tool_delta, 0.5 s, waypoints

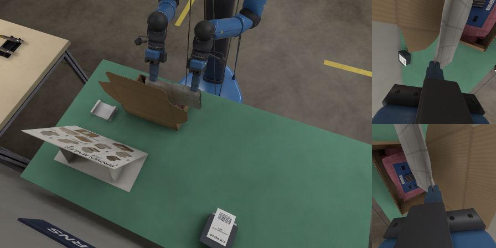R -182 798 599, -19 81 -56, -26 -59 -76, 2. L -7 799 540, -19 81 -56, 26 59 76, 2. Base. Camera 1850, -5 90 43, 100 5 0

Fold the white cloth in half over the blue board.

R501500500500500500498 L498500501500500500498 B466447467
